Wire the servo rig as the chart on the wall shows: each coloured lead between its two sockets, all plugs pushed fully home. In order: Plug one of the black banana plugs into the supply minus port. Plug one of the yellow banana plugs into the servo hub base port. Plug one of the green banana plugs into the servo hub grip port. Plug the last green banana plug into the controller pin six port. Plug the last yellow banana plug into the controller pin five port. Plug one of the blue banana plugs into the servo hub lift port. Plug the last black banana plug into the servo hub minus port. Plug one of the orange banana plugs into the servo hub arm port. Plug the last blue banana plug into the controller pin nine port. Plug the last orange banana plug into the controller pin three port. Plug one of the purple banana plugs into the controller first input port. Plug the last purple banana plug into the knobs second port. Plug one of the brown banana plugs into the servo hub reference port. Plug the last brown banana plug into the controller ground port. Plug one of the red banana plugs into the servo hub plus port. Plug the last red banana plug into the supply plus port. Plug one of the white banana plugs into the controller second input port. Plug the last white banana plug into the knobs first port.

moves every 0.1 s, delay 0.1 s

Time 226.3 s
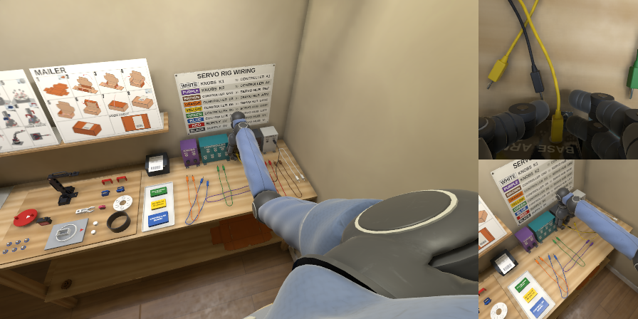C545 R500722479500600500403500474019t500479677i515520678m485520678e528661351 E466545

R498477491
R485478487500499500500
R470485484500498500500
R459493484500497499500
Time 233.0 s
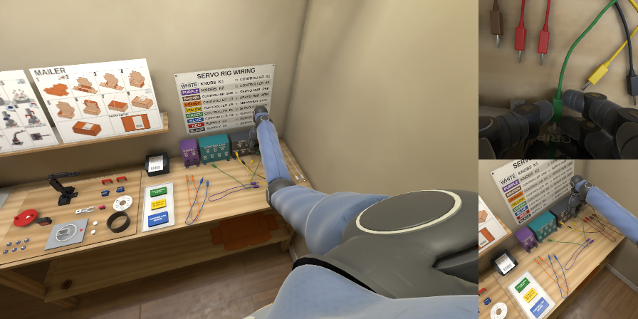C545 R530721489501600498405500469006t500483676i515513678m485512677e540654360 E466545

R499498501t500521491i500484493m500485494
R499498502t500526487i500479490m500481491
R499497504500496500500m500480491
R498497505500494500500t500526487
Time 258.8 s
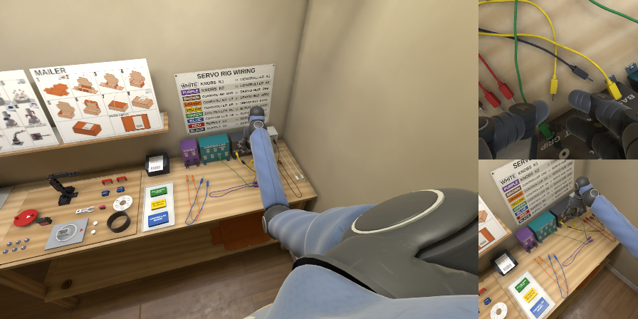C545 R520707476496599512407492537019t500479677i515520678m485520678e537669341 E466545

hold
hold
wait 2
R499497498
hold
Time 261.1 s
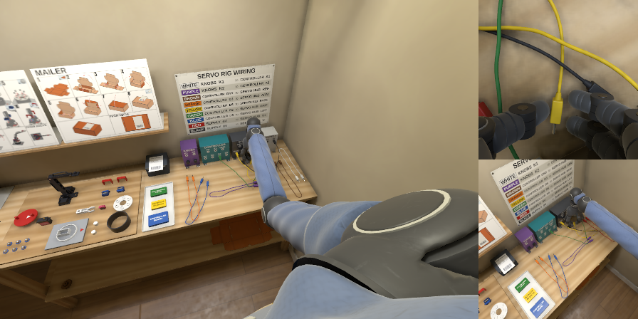C545 R520730478500600500406500533018t500479676i515520678m485519678e536664348 E466545

Rt500504500i500495500m500496500
Rt500504500i500495500m500496500
Rt500504500i500495500m500496500
Rt500499500i500500499m500496500
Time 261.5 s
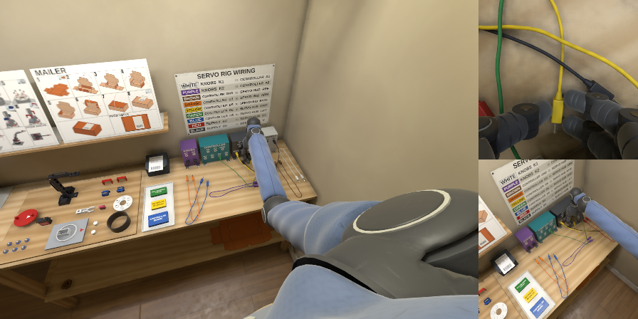C545 R520730478500600500406500533010t500482677i515515678m485515678e536664349 E466545

Rt500502499i500498499m500499500
Rt500506498i500496498m500498499
Rt500509497i500493498m500496498
hold
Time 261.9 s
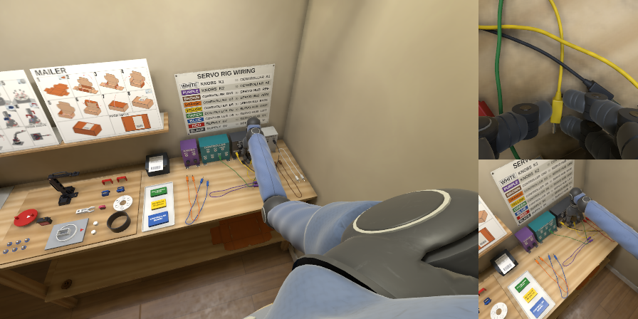C545 R520730478500600500406501533009t500482676i515514678m485513678e536664349 E466545

hold
R499494498t500510496i500493497m500494497
R500486496t500516494i500489496m500490496
R503479490501498500500t500517493i500487495m500488495
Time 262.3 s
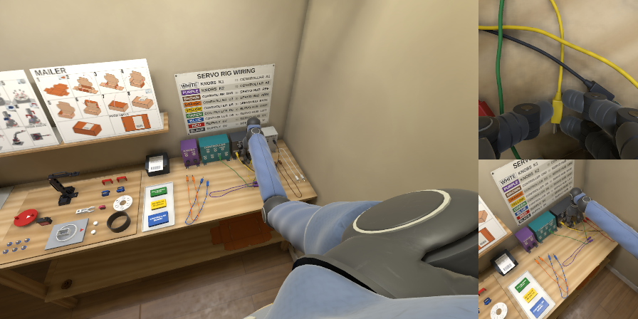C545 R520729478500600500406501533007t500483676i515513678m485513678e536664348 E466545

R505476483501497500500t500512495i500491496m500492497
R505475478500496500500i500490496
R502475476499494500500t500513494i500488495m500490496
R497478475499492500500t500515493i500487494m500489495e503507489
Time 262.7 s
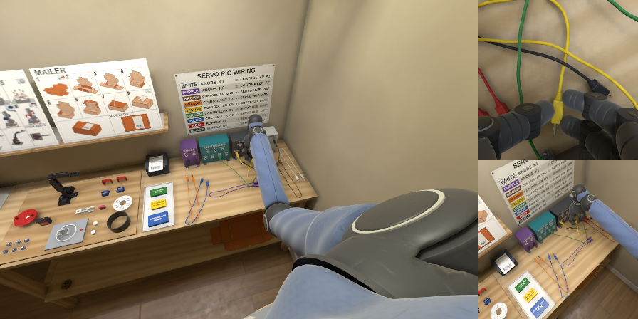C545 R522720471500600501404500529006t500484676i515513678m485513677e538669342 E466545

R492480476499490500500t500516493i500486494m500488495e502507489
R487482477499489500500
R482484479499489500500m500489496
R476489483499489500500
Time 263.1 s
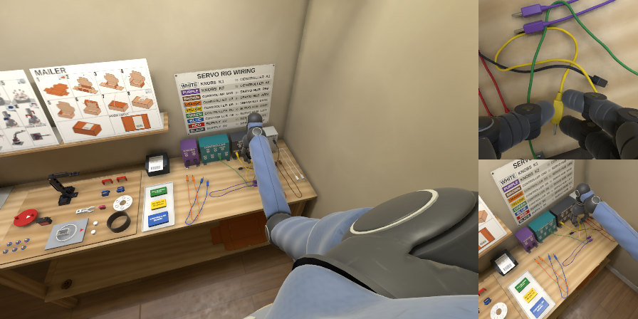C545 R519711462500600501401500515006t500484676i515513678m485512677e539673335 E466545

R472494487499490500500
R469496489499490500500t500513494i500488495m500491496
R469496490500491500500t500511495i500490496m500493497
R469497491500491500500
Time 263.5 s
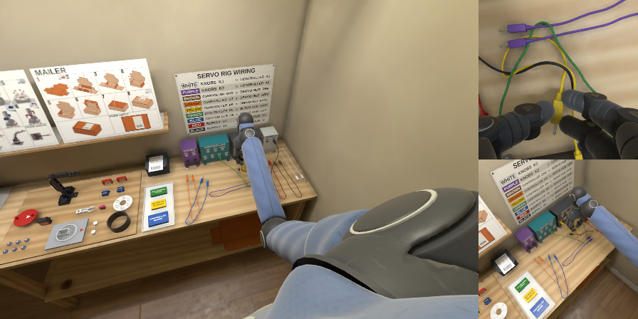C545 R507709456500600500400500499006t500484676i515513678m485512677e534674332 E466545

R469497492499491500500
R468499497499492500500
R468500502500493501500
R468501505500494501500
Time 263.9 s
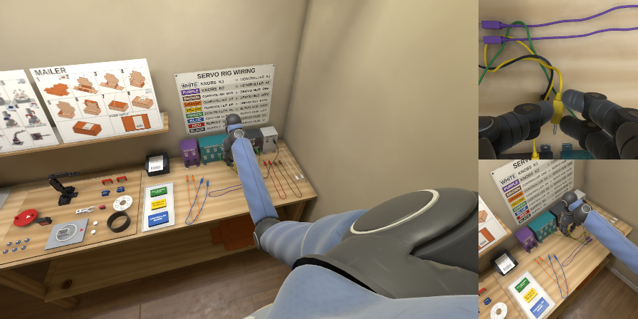C545 R493708453500600500401500486006t500484676i515513678m485513677e528674332 E466545

R469503506500494500500
R469502507501494500500m500492497
R470502507501495501500t500513494i500488495m500491496
R470503508501495501500t500515494i500487495m500489496
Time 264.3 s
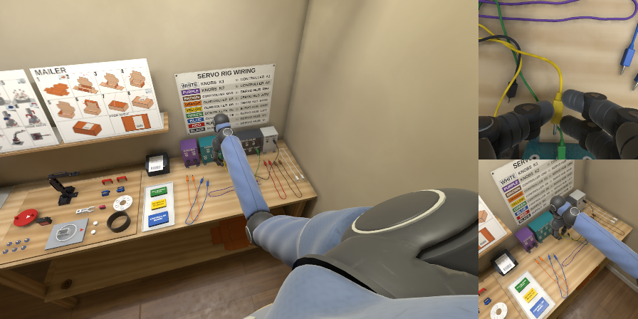C545 R479710456501600499403500476006t500484676i515513678m485513677e522670336 E466545

R471505509500495501500t500516493i500486494
R477510514500497501500
R485516518501498500500
R491517518
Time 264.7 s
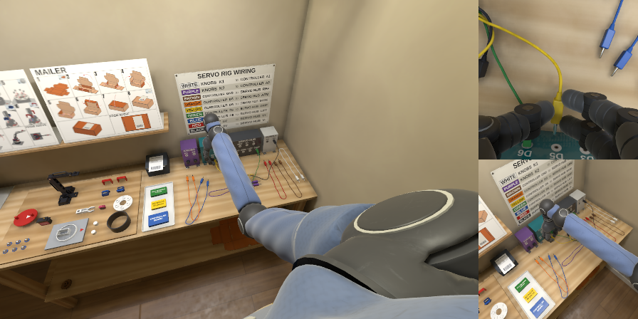C545 R467714462500600499405500470006t500484676i515513678m485512677e515664342 E466545

R495514515501500501500
R498506508
R500500501
Rt500514494i500488495m500490496
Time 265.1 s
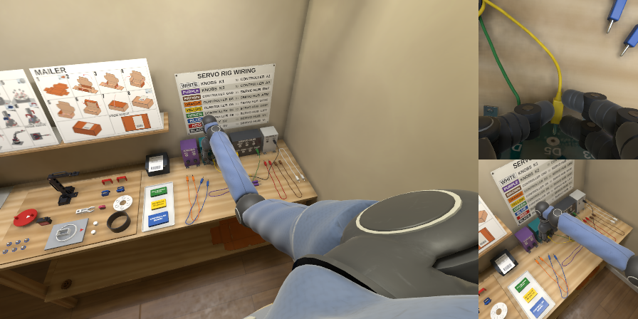C545 R465721468500600499405500469006t500484676i515513678m485512677e514660347 E466545

Rt500511496i500491497m500493497
hold
hold
Ri500490496
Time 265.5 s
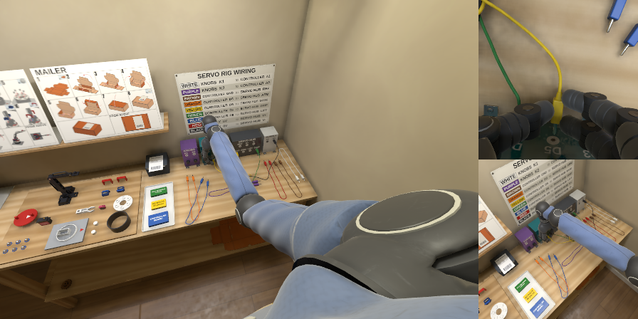C545 R465721468500600500405499469006t500484676i515513678m485513677e514660347 E466545

R500498499
R499498502499500499500
R498498506498500499500
R497497507498500499500t500512495m500492497
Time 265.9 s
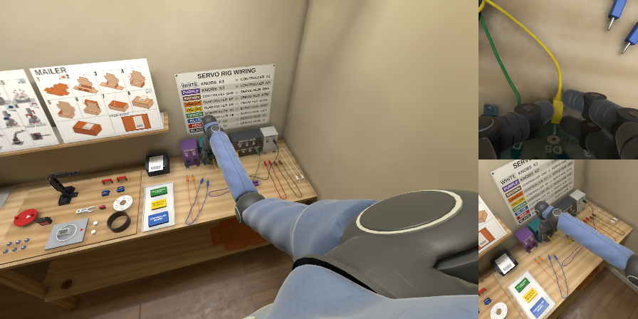C545 R464721469500600499405500469006t500484676i515513678m485513677e513659348 E466545

R498498506t500511495
hold
R499498500t500512495
Rt500513494i500488495m500490496
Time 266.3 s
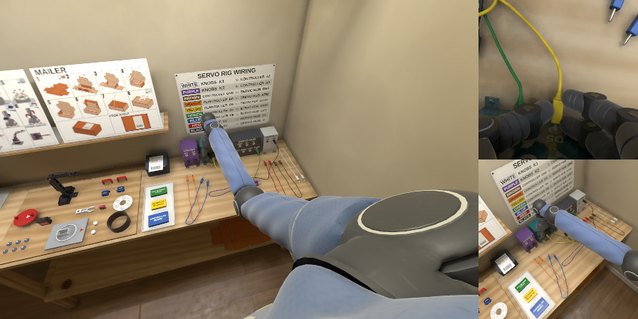C545 R464721472501600497405500469006t500484676i515513678m485513677e512655352 E466545

Rt500515493i500487494m500489495
Rt500516493i500486494
Rt500518491i500485493m500487494
R499498501t500525487i500480490m500482491
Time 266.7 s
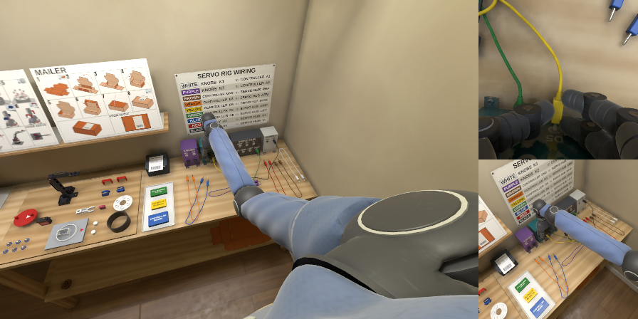C545 R464721472501600497405500469006t500484676i515513678m485512677e512655353 E466545

R499498503i500479490m500481491
R499498504t500526487
R498497504t500521490i500483493m500485494
R499497502t500508497i500493498m500494498
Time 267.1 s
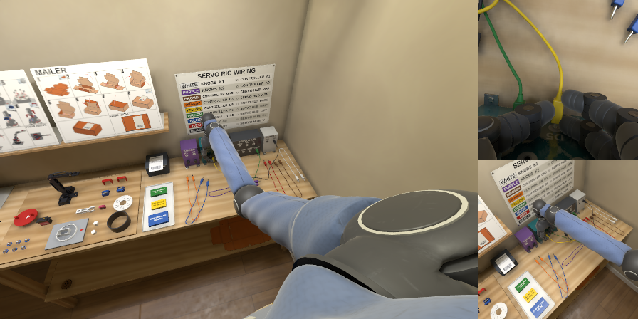C545 R463721473501600498405500468005t500485676i515512677m485512677e512655353 E466545

R499497500t500499500i500501500m500501500
R499498500t500498500i500502500m500502500
hold
hold
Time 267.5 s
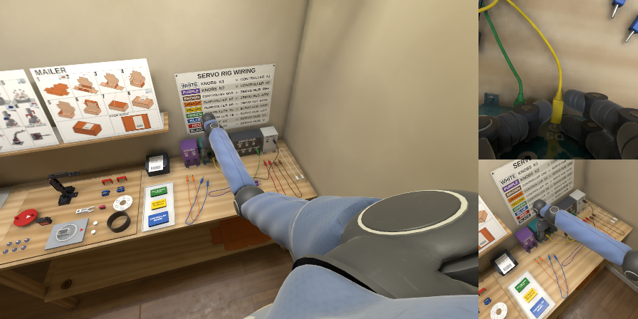C545 R463721473501600498405500468009t500482676i515514678m485513677e512655353 E466545

R499498499
R501500492500504500500
R503503484501507501500t500499500i500497500m500502501
R503503486501506500500i500496501
R502500493i500496500
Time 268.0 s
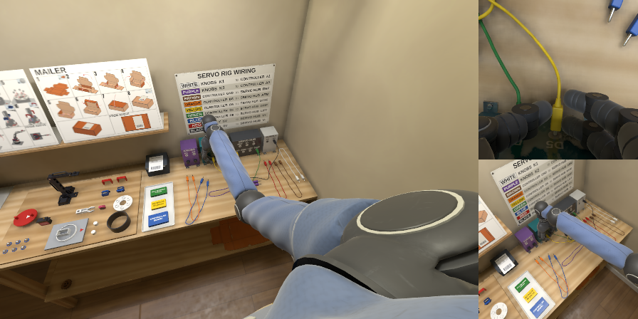C545 R464722469500600500404499473010t500482676i515514678m485515677e513659348 E466545

Ri500495500
R500499499t500503499i500497498m500497499
Rt500513495i500490496m500489496
Rt500504500i500495500m500495500
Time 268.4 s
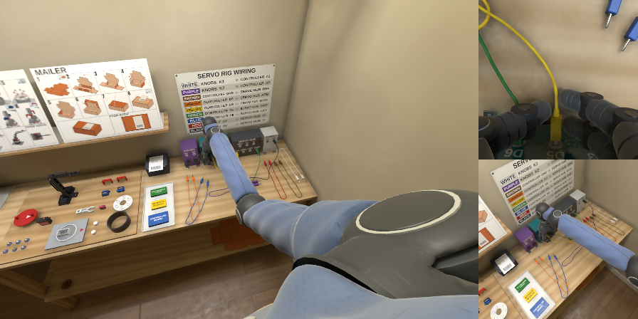C545 R465723468500600500403500475009t500481676i515509678m485515678e514660347 E466545

R499497499t500497501i500498501m500501501
R499497500t500502500i500499500m500498500
R499497502t500515494i500490495m500488495
R499497503t500526488i500483491m500480491
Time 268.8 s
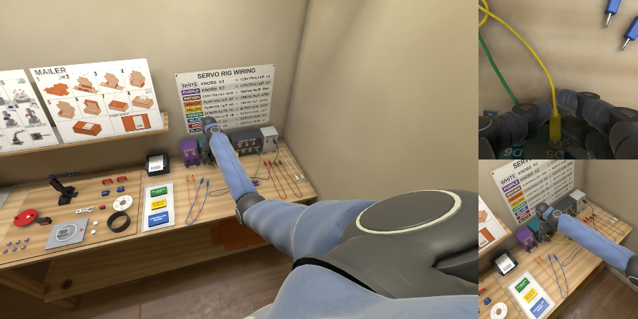C545 R464722469500600500403500475006t500482676i515507678m485513678e514660348 E466545

R498497504t500528486i500480490m500478490
R498496505
R497496505
R497497506
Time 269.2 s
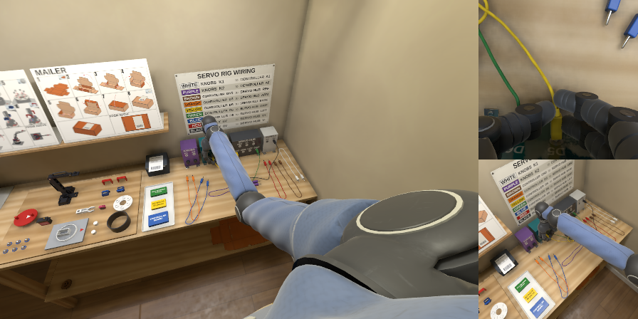C545 R464722470501600499403500475000t500486676i515504676m485513678e513659350 E466545

hold
hold
Rm500477490
Rm500477489
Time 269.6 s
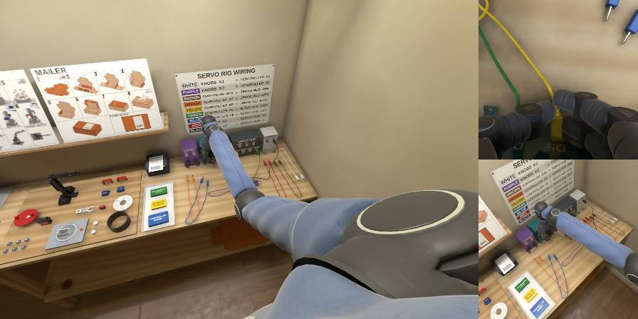C545 R464722471501600499403500475000t500486675i515504677m485513678e513658350 E466545

hold
R499497500
R500498498
R501498498t500519490i500489493m500483492
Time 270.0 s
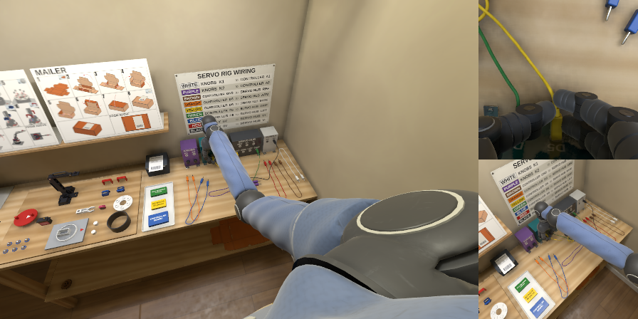C545 R464722471500600499403500475000t500486675i515504677m485513678e513658350 E466545

Rt500506497i500503499m500496497
Rt500495501i500514501m500505500
Rt500493501i500515501m500507500
Rt500492501i500513501m500507500
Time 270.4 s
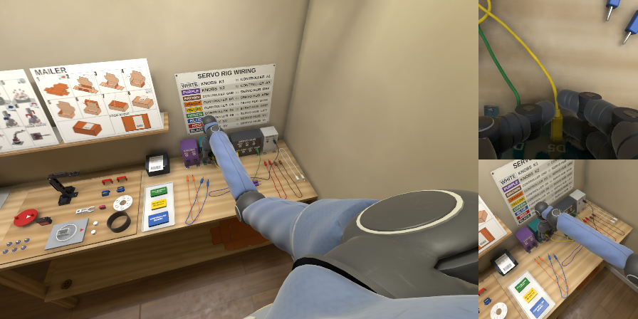C545 R464722470500600500403500475005t500485675i515510677m485515678e514658349 E466545

Ri500507501m500504500
Rt500498500i500501500m500501500
Rt500501500i500499500
hold
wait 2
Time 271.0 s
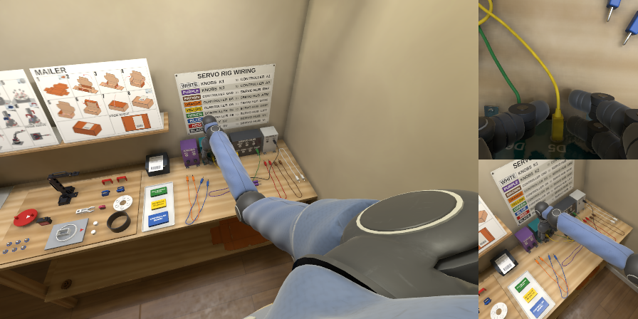C545 R464722470500600500403500475019t500479676i515520678m485520678e514659349 E466545

R500496497
R501486493
R501475488
R497473476500502500500
R492476463500505500500
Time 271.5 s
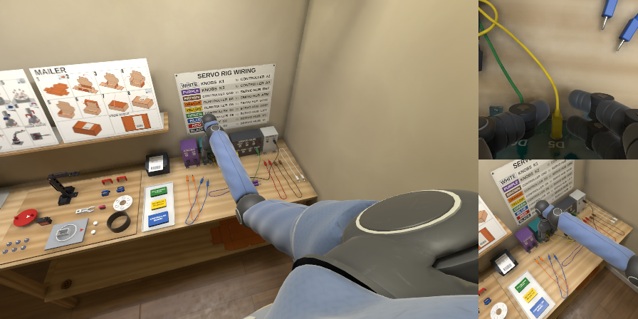C545 R465717467500600500403500475018t500479676i515520678m485520678e514661346 E466545

R488481454500506500500
R486485452499507500500e504516475
R488490460499506499500e504511482
R492493472499504499500e502507489
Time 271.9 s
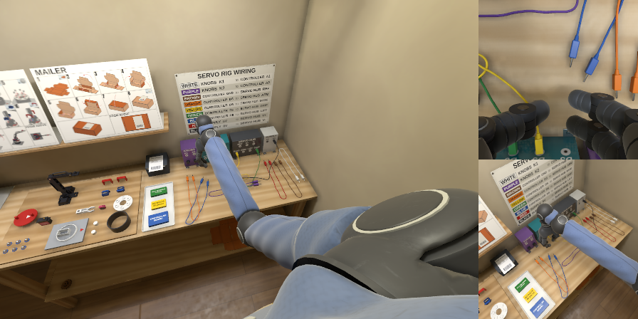C545 R460708450499600501401499483018t500479676i515520678m485520678e516670334 E466545

R495495484499502500500
hold
hold
hold
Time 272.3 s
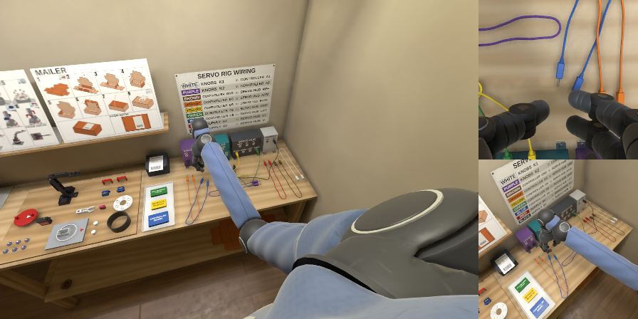C545 R458707442500600501401500487018t500479676i515520678m485520678e517672330 E466545

R500507492499501500500
R500517485
R500523482500502500500
R500525483
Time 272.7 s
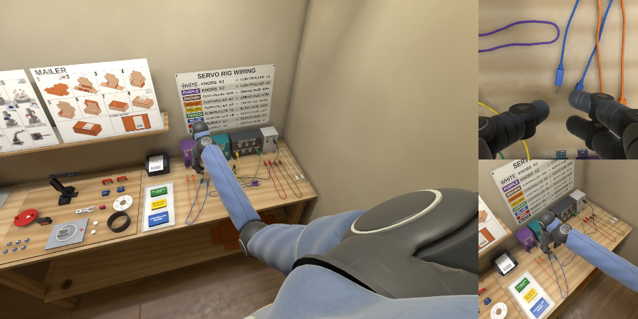C545 R458711439500600500401500488018t500479676i515520678m485520678e517674327 E466545

R500525488
R500522495
R500521498
R500520499
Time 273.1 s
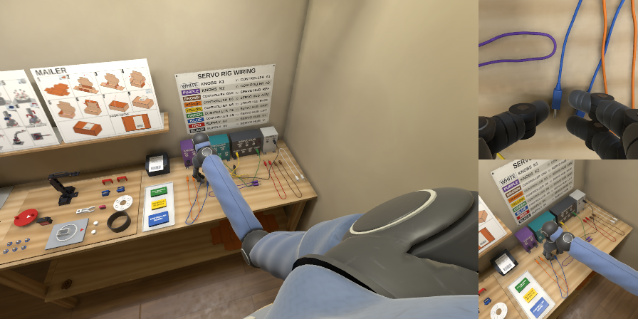C545 R458722435500600500401500490018t500479676i515520678m485520678e519677322 E466545

R500517499
R500512499
R500506499
Rt500503500i500496500m500496500
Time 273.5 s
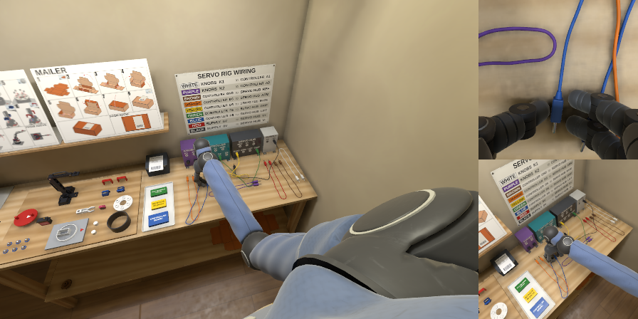C545 R458730435500600500401500490018t500479676i515520678m485520678e519677321 E466545

hold
Ri500495500m500495500
Rt500504500i500495500m500495500
Rm500495500
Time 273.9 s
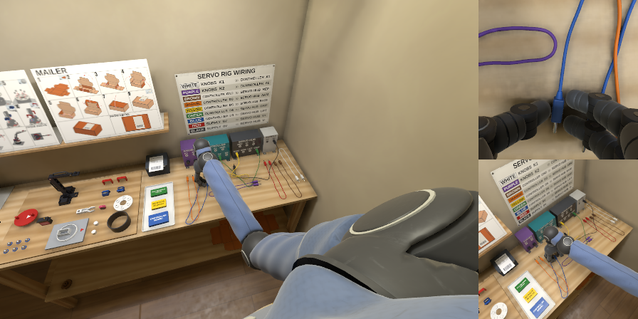C545 R458730435500600500401500490014t500481676i515517678m485516678e519677321 E466545

Ri500496500m500495500
Rt500499500i500499500m500495500
Rt500502499i500499499m500499499
Rt500505498i500497498m500498498
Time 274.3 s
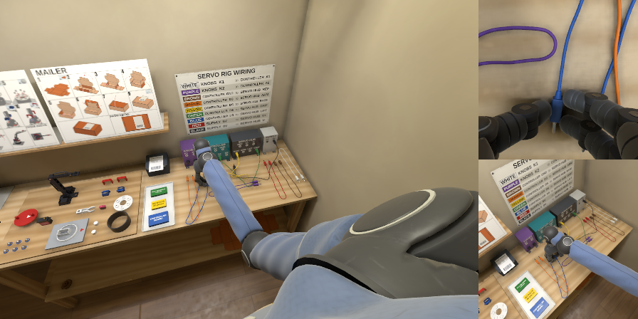C545 R458730435500600500401500490009t500481676i515514678m485512678e519677322 E466545

Rt500509497i500495498m500496498
hold
hold
hold
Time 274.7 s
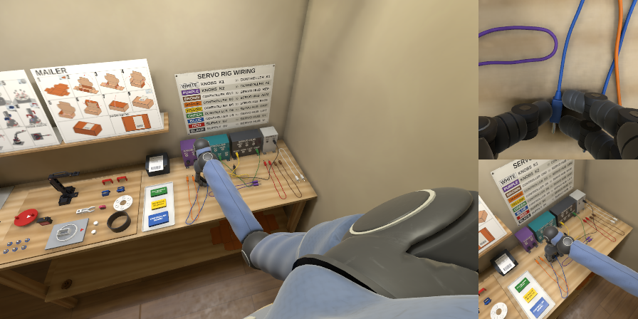C545 R458730435500600500401500490008t500482675i515513677m485512677e519677321 E466545

R500492499t500512496i500492497m500492497
R503483501t500517493i500488495m500489495
R514477510m500488495
R526478518i500487495m500487495
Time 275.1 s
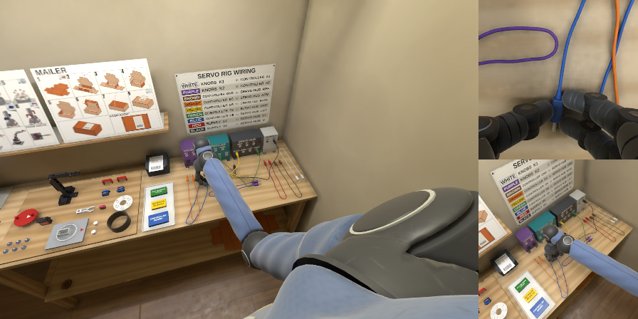C545 R459727435500600500401500490007t500484676i515513677m485512677e519677321 E466545

R532479523
R533480524t500513495i500489496m500489496
R534481524t500510496i500491497m500492497
R535482524
